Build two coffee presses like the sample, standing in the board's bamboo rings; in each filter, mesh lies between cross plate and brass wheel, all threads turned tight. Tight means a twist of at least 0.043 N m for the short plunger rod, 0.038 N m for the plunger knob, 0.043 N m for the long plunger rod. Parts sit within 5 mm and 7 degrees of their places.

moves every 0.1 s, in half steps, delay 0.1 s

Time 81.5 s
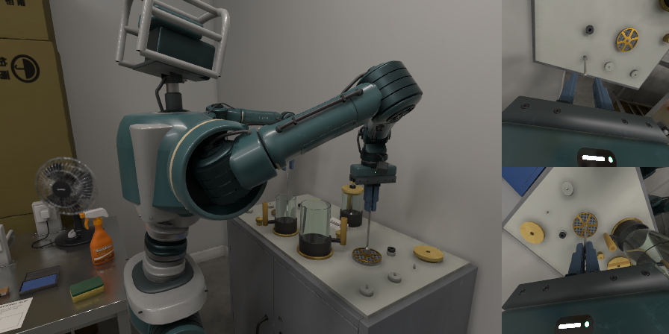C513 R578583445500600501400500491005e554502378 L535580562501600500415501447031e462521544

R500506500500500500510 L501520502500500500488
R500506500500492500509 L503540501501500502500
R500502500503454501500 L503548501
R500498500503414501500 L500542500
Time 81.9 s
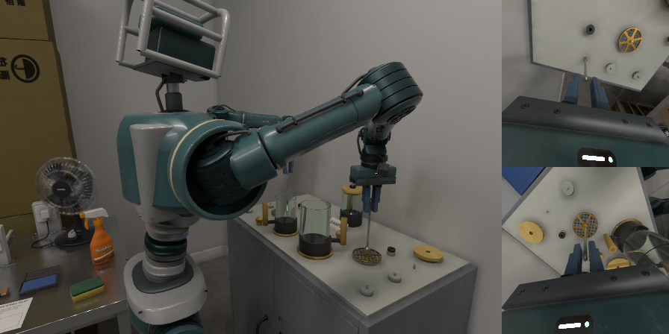C513 R578584445500600501403500477014e555504377 L535587562500600500415500447019e463524544

R502498499500396500500 L500532500
R500500500500390500500 L500524500
R500500500500390500500 L500514500
R500500500502390499500 L500504500
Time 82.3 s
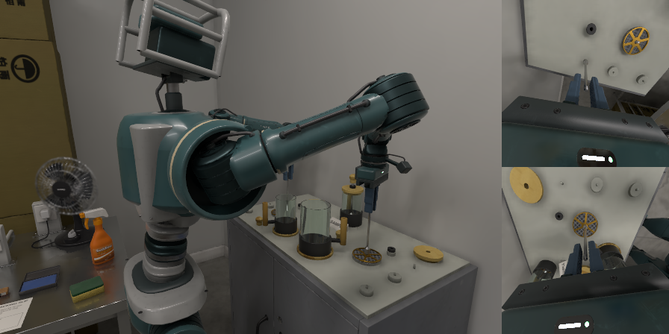C513 R578584445499600501449501414014e557508375 L535592562500600500415500447019e463526544

R500498500502390499500e504512495
R500500500500390500500
R501500502500390500500
R500500500502390499500
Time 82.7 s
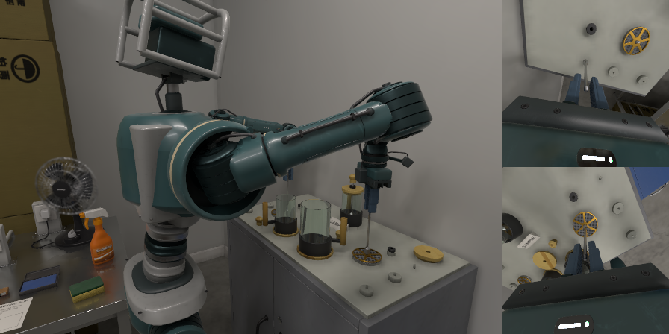C513 R578583445499600501528501404014e558512374 L535592562500600500415500447019e463526544

R499500498502390499500
R500500500500390500500e503512498
R500500500500390500500
R500498500500390500500
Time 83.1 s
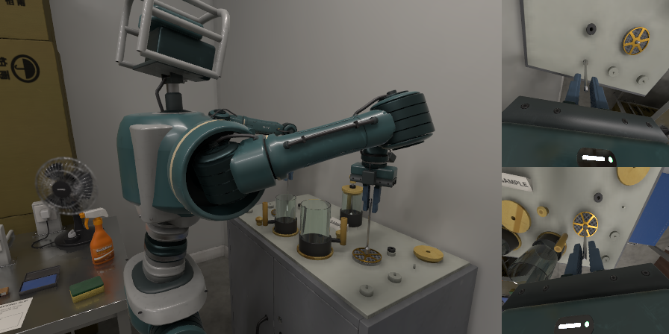C513 R578583445499600501589501455014e559515373 L535592562500600500415500447019e463526544

R500500500500390500500e502508499
R500500500500390500500
R500500500500390500500
R500500500501390502500
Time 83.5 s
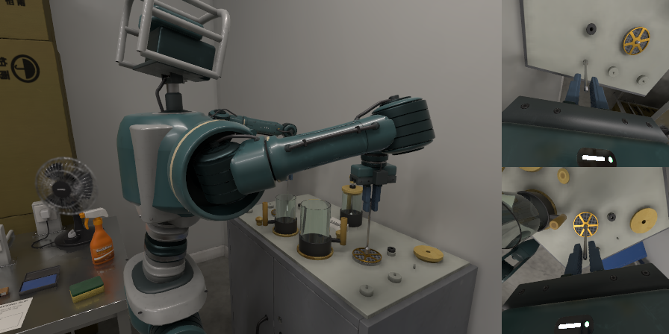C513 R578583445500600500594500535014e559517373 L535592562500600500415500447019e463526544

R500500500501390502500
R500498500502392499500e501502497
R500500500502390499500
R500500500500390500500 L500500500500500500482
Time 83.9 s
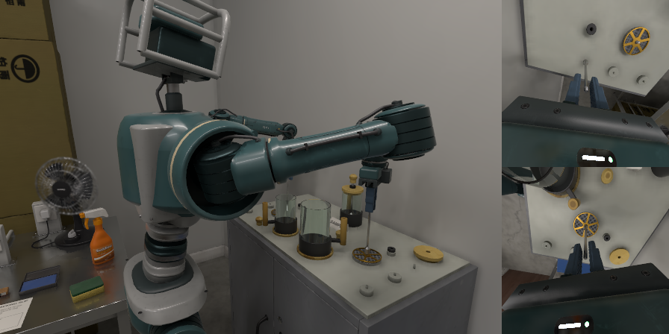C513 R578583445500600501538499592014e560519372 L535592562500600500415500447019e463526544

R500500500500390500500
R500500500500390500500
R500498500500390500500
R502500499500398500500e499502496
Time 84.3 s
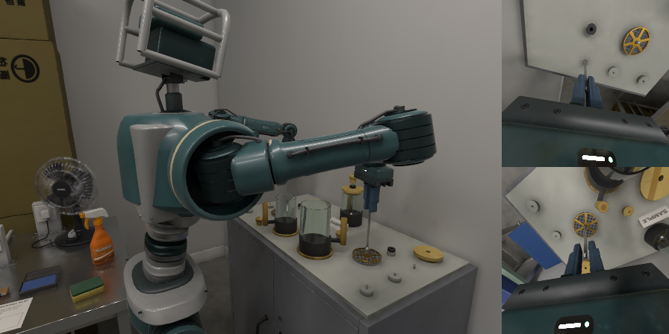C513 R578583445500600501459500591014e560521372 L535592562500600500415500447005e463526544

R502500499500436500500
R500500500500476500500
hold
R498500501500500500486
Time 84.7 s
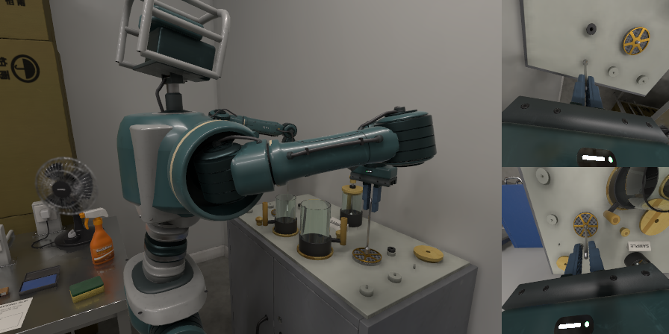C513 R578583445500600501434500575014e560521371 L535592562500600500415500447005e463526544

hold
R500500500
hold
hold
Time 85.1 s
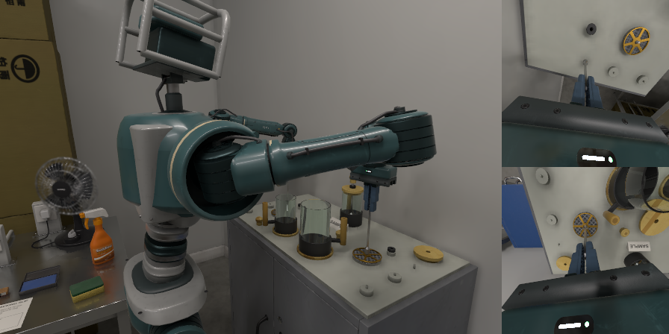C513 R578583445500600501434500575005e560521372 L535592562500600500415500447005e463526544

hold
R500502500 L499468498
R500504500500508500500 L497434492
R499506498500546500500 L489420476
R500506500500586500500 L482426457500498500500e467454505
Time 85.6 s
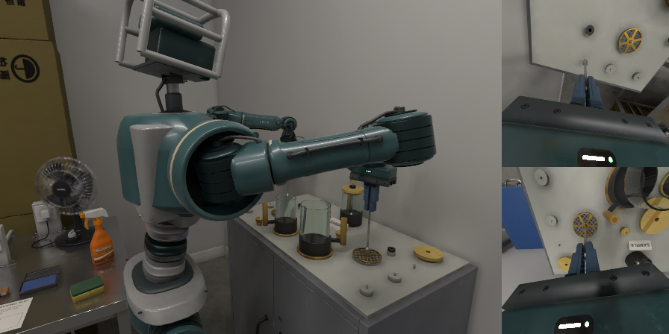C513 R578583445500600501446499584005e560521371 L534581560501600500415501447005e461521544

R500506500498606501500 L473444434500488500500
R500506500498610501500 L466464415500478500500
R499506498500610500500 L461482408498474501500
R499506498498612501500e497486502 L464496411498476501500
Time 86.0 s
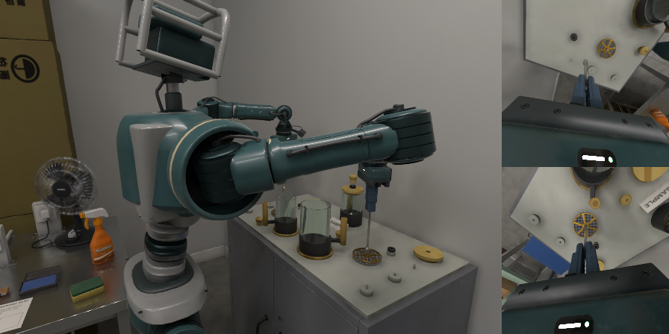C513 R578583445500600501521499598005e560520372 L527572543501600501423502436005e452514546

R500506500498612501500 L472516428498484501500
R500506500498612501500 L480534448
R500506500498610501500 L489552472498498501500
R500506500498612501500 L496556486
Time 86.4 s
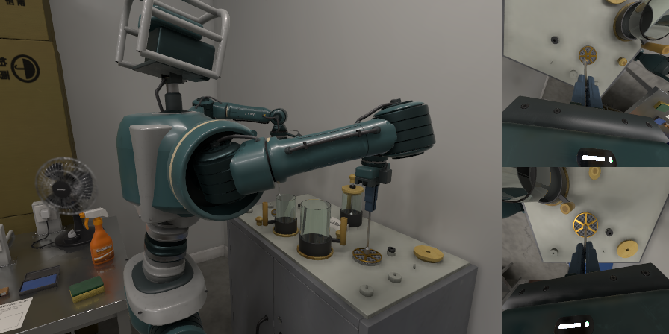C513 R578583445500600501586500550005e559517372 L522579531501600501428501431005e449515547

R500506500498610501500 L499536496
R499506498498610501500e497486507
R499506498498612501500
R500506500498612501500 L501500502
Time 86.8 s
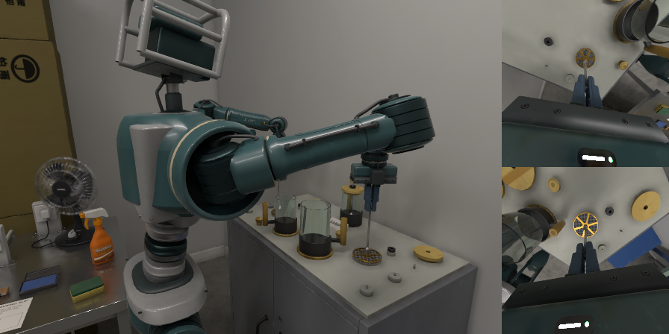C513 R578583445500600501596500471005e559515373 L522583531501600500428501431005e450517547

R500506500499610503500
R500506500499610503500
R500506500498612501500e494482506
R500506500498612501500
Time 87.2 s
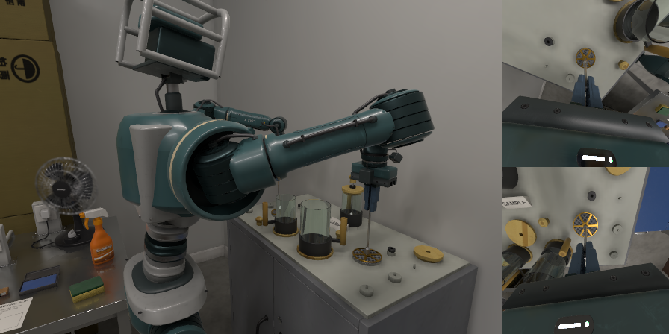C513 R578583445500600501545501411005e558512374 L522583531501600500428501431005e450517547

R500506500501612502500
R500506500501610502500
R500506500501610502500
R498506501501612502500
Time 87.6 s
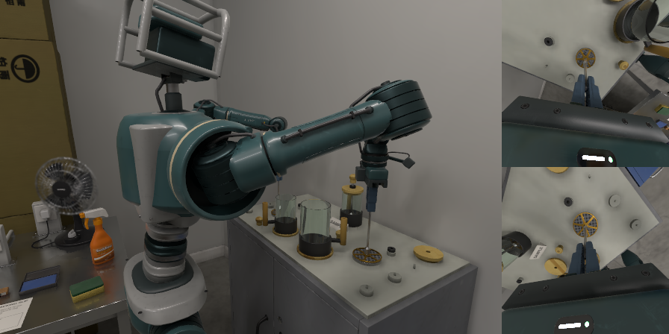C513 R578583445500600501465501406005e557509374 L522583531501600500428501431005e450517547

R498506501501612502500e492480510
R500506500501610502500
R500506500500610500500
R500506500500604500500
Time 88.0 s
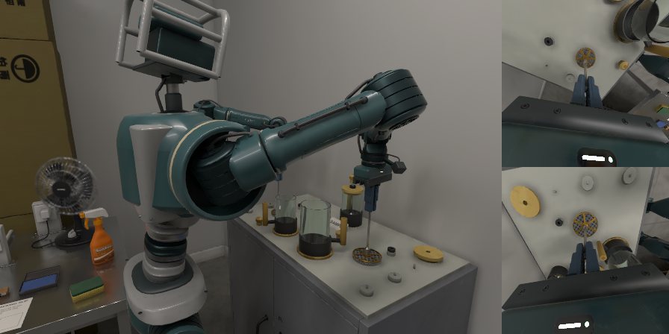C513 R578583445500600501408501461005e555505376 L522583531501600500428501431005e450517547

R500506500500566500500
R500506500500526500500
hold
hold
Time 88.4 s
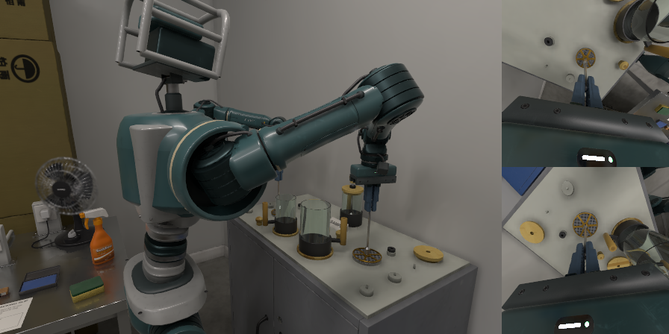C513 R578583445500600501400501490005e555503377 L522583531501600500428501431005e450517547

R500506500500500500510 L501508497
R500506500500492500509 L502516496
R500504500500454500500
R500498500500414500500 L502504499
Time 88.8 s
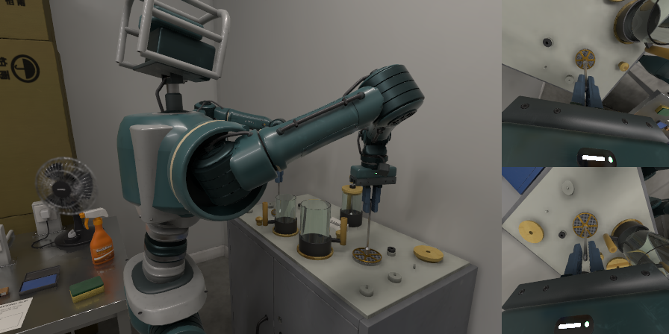C513 R578584445500600501403500476014e555505377 L522585530501600500428501431005e450518547

R500498500500394500500
R500500500500390500500
R500500500502390499500e506514491
R500500500503390501500
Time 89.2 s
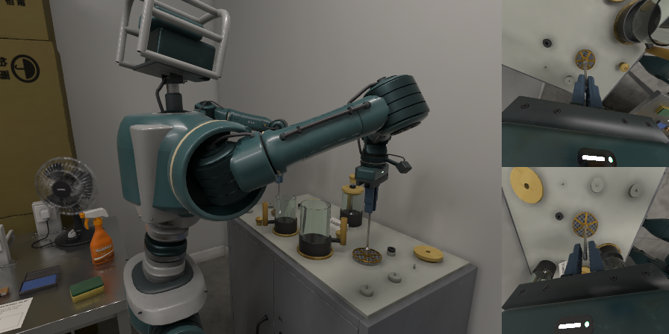C513 R578584445500600501449501414014e557508375 L522585530501600500428501431005e450518547

R500500500500390500500
R500502500500390500500
R500500500500388500500
R500500500500390500500e503510498
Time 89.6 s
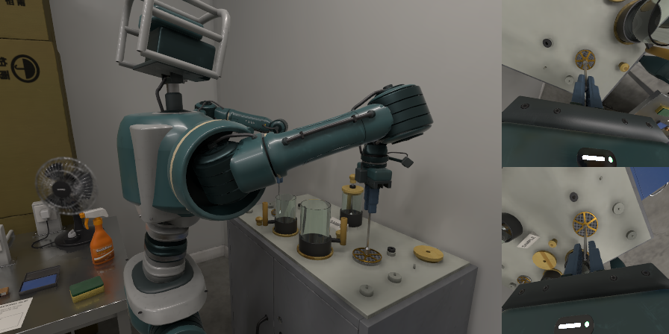C513 R578584445499600501529501404014e558512373 L522585530501600500428501431005e450518547

R500498500502390499500
R500500500502390499500
R500502500500390500500
R500500500500390500500
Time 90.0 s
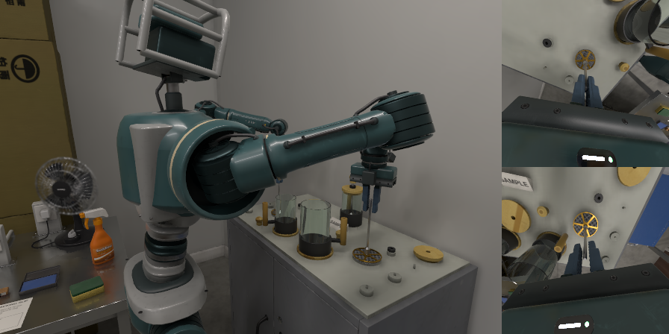C513 R578584445499600501590501456014e559515373 L522585530501600500428501431005e450518547

R500500500500390500500e502508499
R500498500500390500500
R500498500500390500500 L500498500
R500500500500390500500
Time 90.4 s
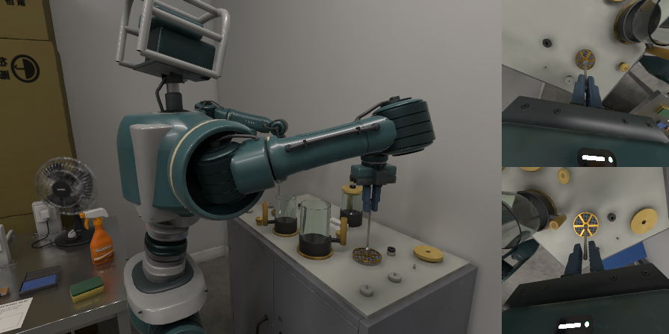C513 R578583445500600500593500536014e559517372 L522585530501600500428501431005e450518547

R499500498501390502500
R500500500501390502500e501504497
R500500500500390500500
R500500500502388499500
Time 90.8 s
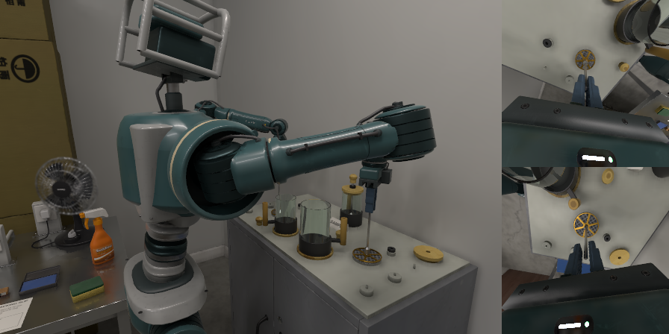C513 R578583445500600500538500593014e560519372 L522585530501600500428501431005e450518547

R500500500500390500500
R502500499500390500500
R500500500500390500500
R500500500500398500500e499502496
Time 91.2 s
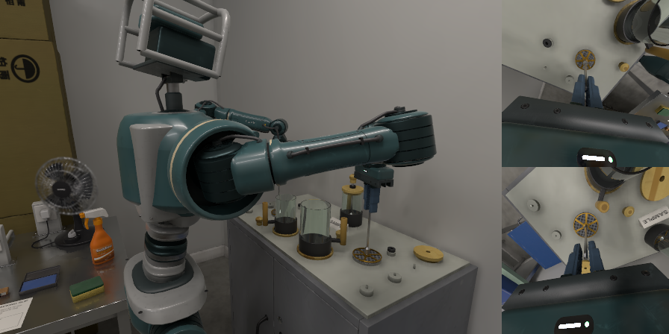C513 R578583445500600501458500591014e560522371 L522585530501600500428501431005e450518547

R500500500500436500500
R500500500500476500500
hold
R500500500500500500486
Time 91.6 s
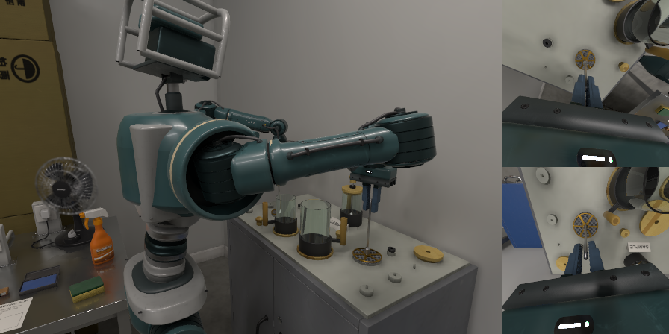C513 R578583445500600501433500575014e560522371 L522585530501600500428501431005e450518547

hold
hold
hold
hold
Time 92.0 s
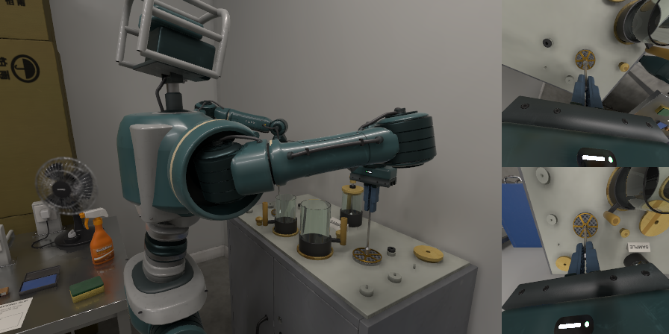C513 R578583445500600501433500575005e560522371 L522585530501600500428501431005e450518547

hold
R500502500 L500506500
R500506500500508500500 L500512500
R500506500500546500500 L500510500
R500506500500588500500
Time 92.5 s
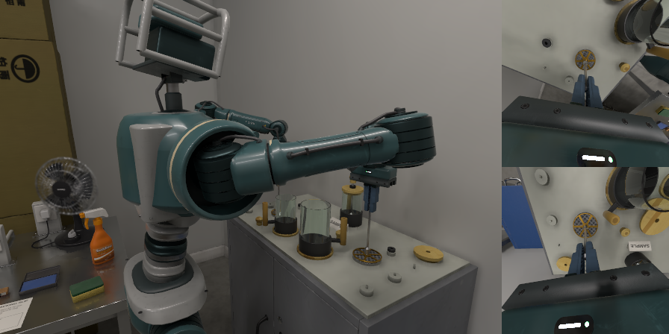C513 R578583445500600501444499583005e560522372 L522587530501600500428501431005e451518547

R500506500500606500500
R500506500500610500500e498492501
R500506500498612501500
R500506500498612501500
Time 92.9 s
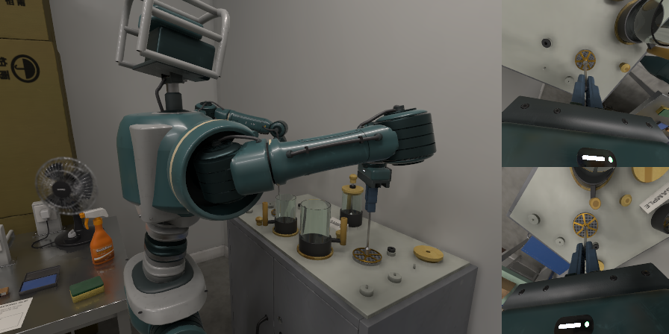C513 R578583445500600501521499598005e560520372 L522587530501600500428501431005e451519547

R499506498498610501500e498492501
R499508498498610501500
R499508498498612501500
R499508498498612501500e498488504
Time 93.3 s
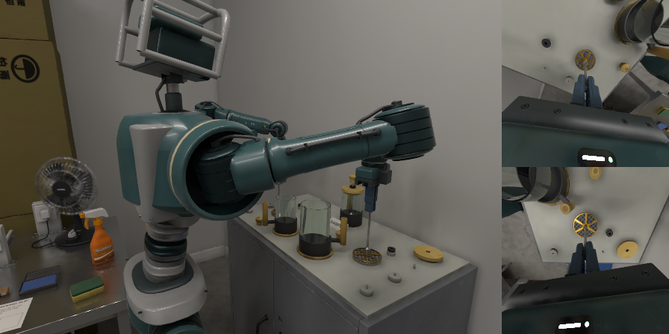C513 R578583445500600501586500551005e560518372 L522587530501600500428501431005e451519547

R500508500498612501500e496484505
R500508500498612501500
R499508498499610503500
R499508498499610503500
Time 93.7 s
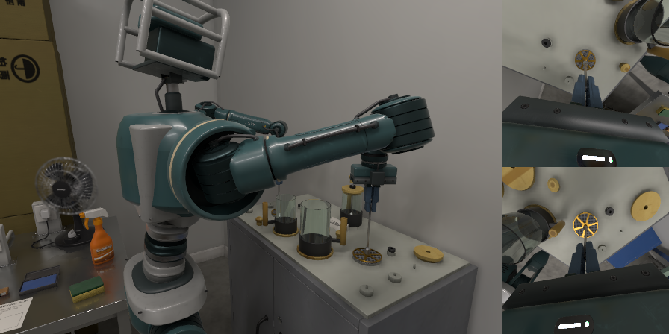C513 R578583445500600501593501463005e559515373 L522587530501600500428501431005e451519547

R499508498499612503500
R500508500499612503500
R500508500499612503500e495484503
R499508498499612503500
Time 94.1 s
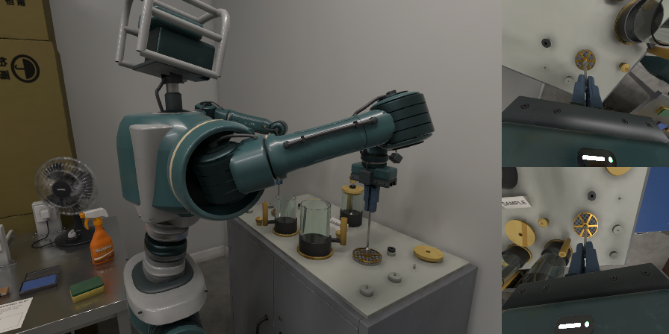C513 R578583445500600501545501411005e558513373 L522587530501600500428501431005e451519547

R497508499499612503500
R498508501499612503500
R498508501501610502500
R500508500501612502500
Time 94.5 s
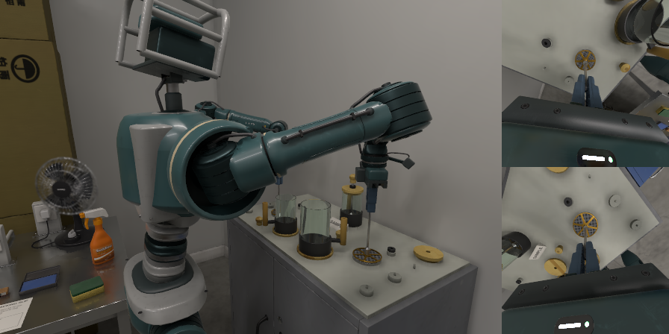C513 R578583445500600501465501406005e557510374 L522587530501600500428501431005e451519547

R500508500501612502500e494482509
R500508500501612502500
R498508501500612500500
R500506500500602500500
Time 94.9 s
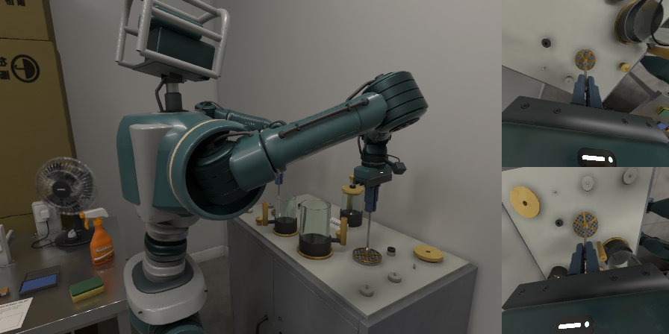C513 R578584445501600501408501462005e556506376 L522587530501600500428501431005e451518547

R500506500501564502500
R500506500500526500500
R500506500500506500500
hold
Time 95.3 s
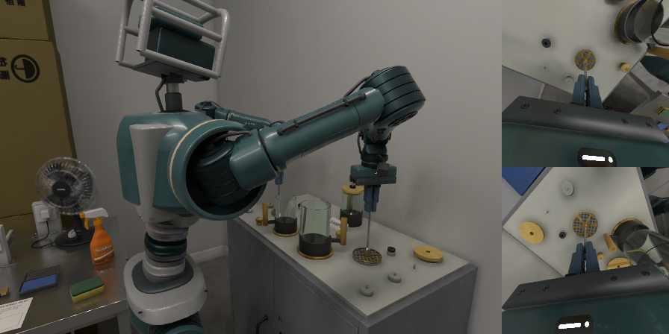C513 R578584445500600501400500490005e555504377 L522587530501600500428501431005e451519547

R500506500500500500510
R500506500500500500509 L500502500
R500506500500492500500 L500506500
R498502501500454500500 L500508500
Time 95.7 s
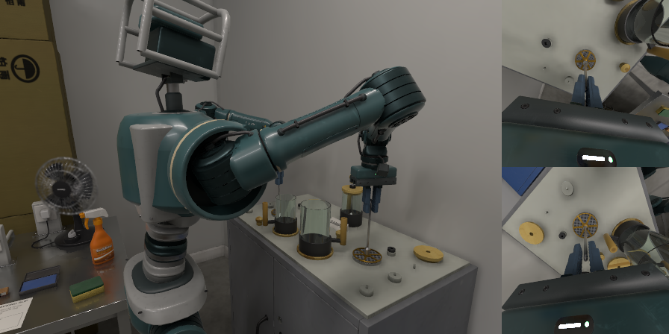C513 R578584445500600501401500488014e555505377 L522587530501600500428501431005e451519547

R498500501500414500500 L500506500500508500500
R500498500502394499500 L500506500500546500500e502498499
R503500501502390499500 L500506500500588500500
R501500502500390500500 L500506500500608500500
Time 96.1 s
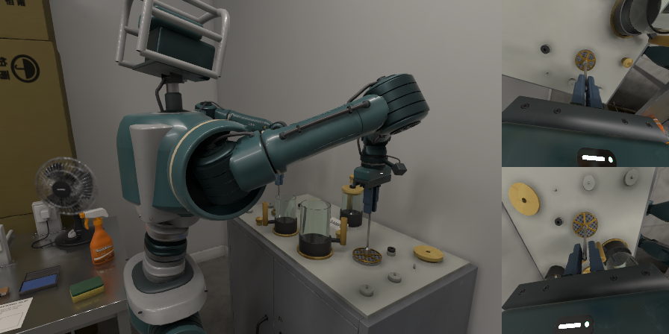C513 R578584445500600502433502426014e557509375 L522588530501600500409501458005e451519547

R501500502500390500500e505514497 L500506500500612500500
R500500500500390500500 L500506500500612500500
R500500500500390500500 L500506500500614500500
R500500500500390500500 L502506499500614500500e503508501
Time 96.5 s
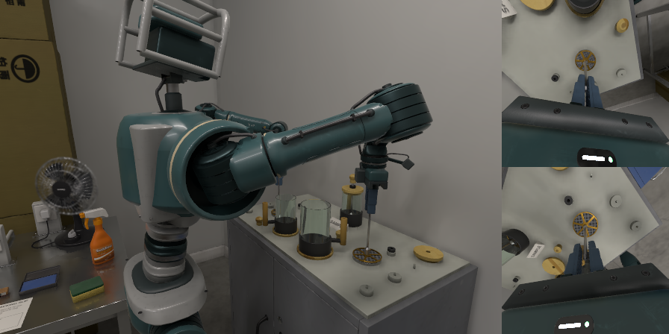C513 R578584445500600501509501400014e558512374 L522588530501600500408501538005e450521548

R500500500500390500500 L500506500500614500500
R501500502500390500500e502510496 L500506500500614500500
R503500501500390500500 L500506500498614501500
R500498500500390500500 L500506500498612501500e498504501
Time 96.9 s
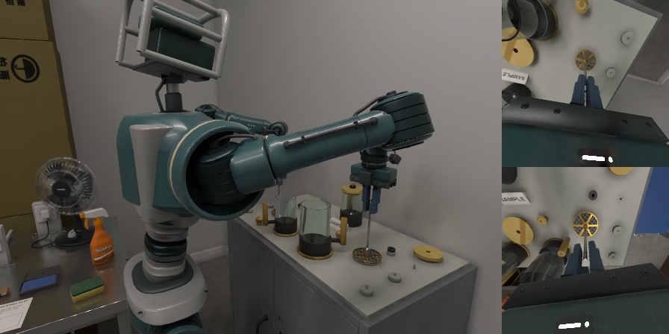C513 R578584445499600501579501439014e559515373 L522588530500600501467500594005e450522548

R500500500501390502500 L500506500498612501500
R500500500501390502500 L499506498500614500500
R502500499502390499500e502508496 L499506498500614500500
R500502500502388499500 L500508500498614501500
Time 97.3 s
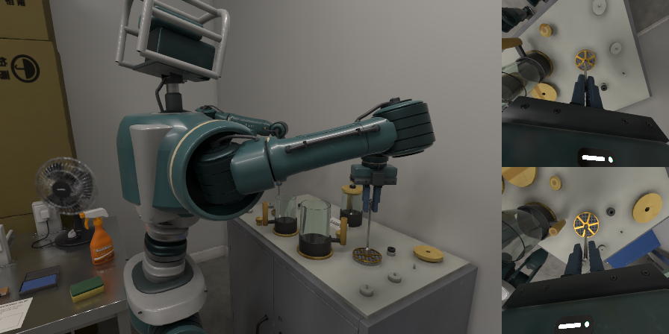C513 R578584445499600501599501517014e559517372 L522588530501600501547499588005e450523548

R500500500500390500500 L500508500498614501500e498504501
R500500500500390500500 L499508498498614501500e500502500
R501500502500390500500 L499508498498614501500e498504501
R501500502500390500500 L501508497498614501500e503508501
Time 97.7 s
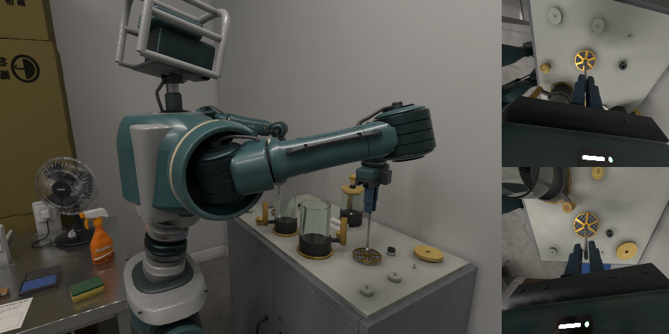C513 R578584445500600501555500583014e560520372 L522588530501600501597499524005e450524548

R502500499500390500500 L499508498498614501500e503510501
R502500499500390500500 L499508498498614501500e498506501
R500500500500390500500 L499508498498612501500
R500500500500390500500 L499508498498614501500
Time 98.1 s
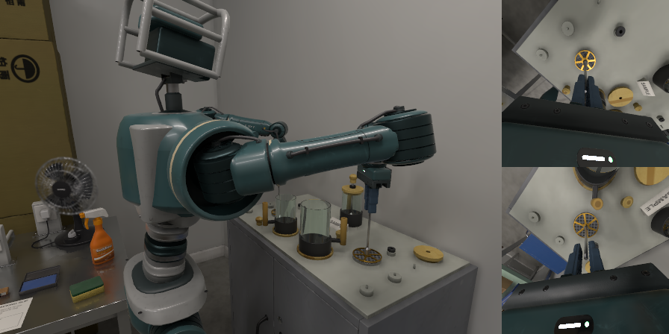C513 R578583445500600500476500597014e560521372 L522588530501600501583500444005e450525549

R500500500500398500486e501504497 L499508498498614501500
R503500501500436500500 L499508498498614501500
R501500502500476500500 L499508498500606500500
L500508500500566500500
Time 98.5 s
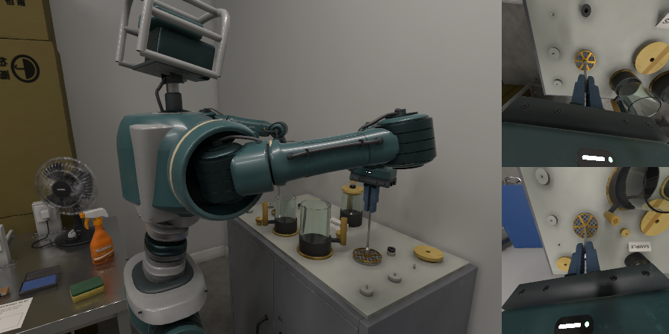C513 R578583445500600501433500574005e560522371 L522588530501600501517501401005e450526549

L500508500499526503500
hold
hold
R500504500 L499508498500500500510
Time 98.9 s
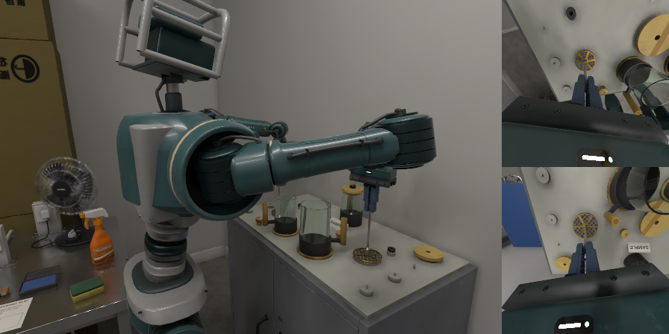C513 R578583445500600501433500574005e560522371 L522588530501600501505501400005e450526549

R500506500500508500500 L499508498500492500509
R500506500500546500500 L500504500500454500500e502494499
R500506500500586500500 L500500500500414500500
R500506500500606500500 L500498500500396500500
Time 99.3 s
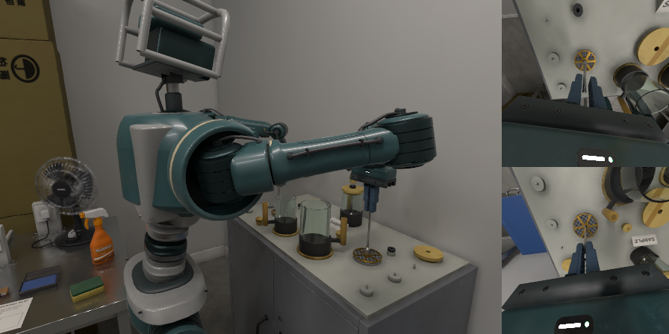C513 R578583445500600501469499595005e560522371 L522589530501600501546500411014e450526549

R500506500498612501500e498490504 L500500500500392500500e502494499
R500506500498612501500 L501500502500390500500
R500506500498612501500 L501498502500390500500
R500506500498612501500 L502500499500390500500
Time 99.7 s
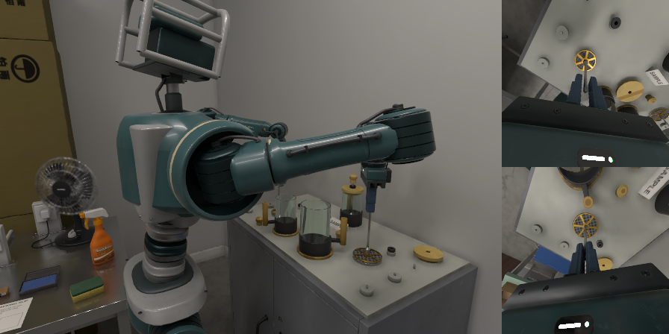C513 R578583445500600501540499592005e560520372 L522588530501600501593500463014e450525549

R499506498498612501500e498490501 L502500499500388500500e503494498
R499506498498610501500 L500500500500390500500
R499506498498610501500 L500498500500390500500
R499506498499612503500 L500500500500390500500e503492498
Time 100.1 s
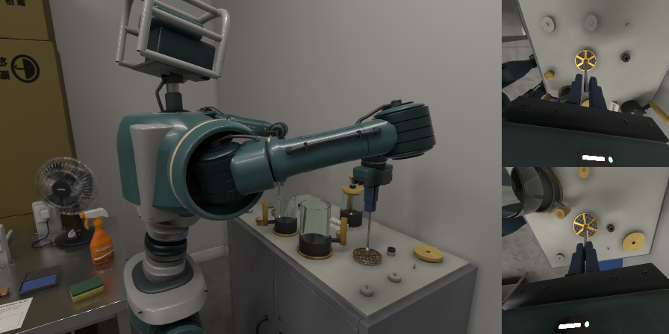C513 R578583445500600501594500534005e560518372 L522588530500600500590500544014e450524549

R499506498499612503500 L503500501502390499500
R499508498499612503500e497486507 L502498499502390499500
R499508498499612503500 L500498500500390500500
R497508499499612503500 L500500500500390500500
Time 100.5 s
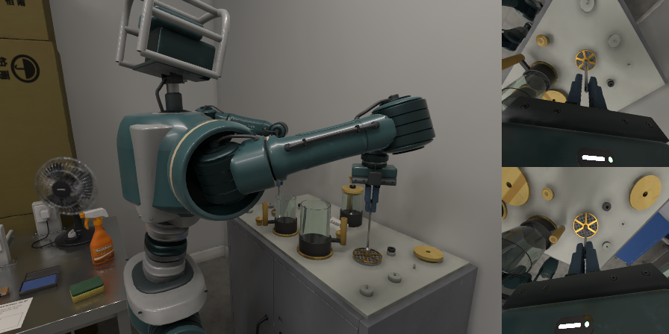C513 R578584445500600501589501454005e559515373 L522588530501600500530500595014e450523548

R497508499499612503500 L501500502500390500500
R497508499499612503500 L501500502500390500500e499488498
R497506499499612503500 L501498502500390500500
R497506499501610502500 L500500500500390500500
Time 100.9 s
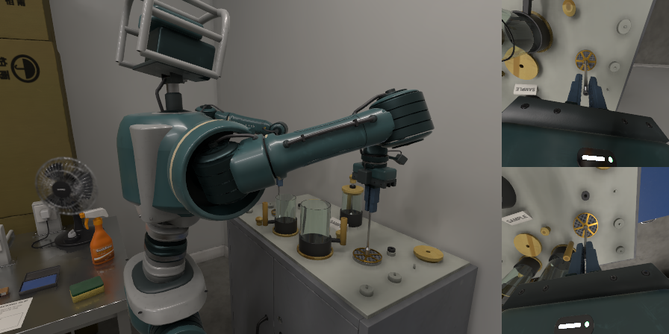C513 R579584445500600501527501404005e558513373 L522588530501600500451501587014e450521548

R497506499501612502500e496486505 L500500500500390500500
R496508501501612502500 L500500500500390500500
R497508502501612502500 L500500500501390502500
R498508501501610502500 L500500500501390502500
